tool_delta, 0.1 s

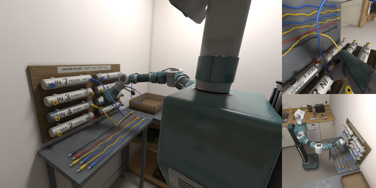R -228 318 874, -50 65 57, -41 41 -82, 2, tips 16 35 124, 16 59 126, 7 45 63, -10 43 56, -22 42 51. Base. Camera 505, 1 27 96, 100 -5 0

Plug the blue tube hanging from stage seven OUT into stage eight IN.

R497500503499501499498t500510497i501490497m500500500r500500500l501500500 B500500500
